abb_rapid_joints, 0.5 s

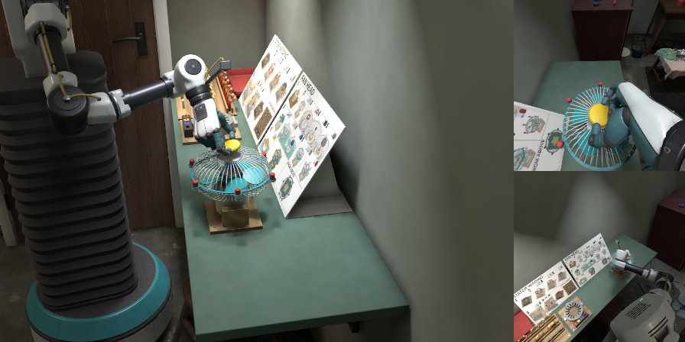R joints -3 56 108 16 -94 141, 410 -575 211, 56 -11 -82, -44 -88 -18, 25, tips 16 19 107, 17 74 107, 6 45 63, -10 42 56, -22 41 51. Torso joints 439. Base. Camera 74 -1760 848, 28 82 -50, 95 -32 -1
MoveAbsJ [-2.9,56.0,107.6,16.1,-94.2,141.1], vmax, fine, tool0;
g_MoveTo 25.2;
Set_thumb [16.2,19.3,106.5];
Set_index [16.8,74.2,107.3];
Set_middle [6.4,45.0,63.1];
Set_ring [-9.9,42.2,56.0];
Set_little [-21.8,41.4,51.1];
Set_torso [438.7];
Set_base [0.0,0.0,0.0];

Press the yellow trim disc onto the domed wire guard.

MoveAbsJ [-7.0,60.5,108.3,20.1,-90.7,145.4], vmax, fine, tool0;
g_MoveTo 9.9;
Set_thumb [16.5,23.4,105.5];
Set_index [17.4,69.4,106.0];
Set_ring [-9.9,42.4,55.7];
Set_little [-21.3,41.5,51.3];
Set_base [-0.1,-0.1,0.0];
